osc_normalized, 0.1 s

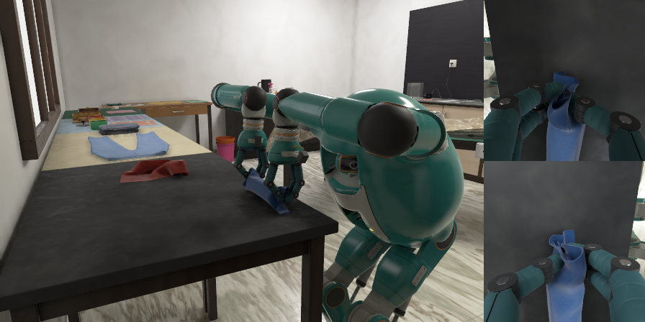R 403 -92 884, 7 -1 -100, -100 0 -7, 2, tips 0 -8 142, 12 9 144, -12 14 146. L 402 103 883, 6 1 -100, 100 2 6, 0, tips 0 7 142, 12 -9 145, -12 -10 145. Base. Camera 829 861 1188, -38 -90 -24, -92 39 -2

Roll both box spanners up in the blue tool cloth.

[0.010, 0.000, -0.029, 0.002, -0.011, -0.001, 1.00, 0.000, 0.000, 0.000, 0.000, 0.000, 0.000, 0.000, 0.000, 0.000, 0.010, 0.000, -0.033, -0.001, -0.014, 0.001, 1.00, 0.000, 0.000, 0.000, 0.000, 0.000, 0.000, 0.000, 0.000, 0.000, 0.000, 0.000, 0.000]
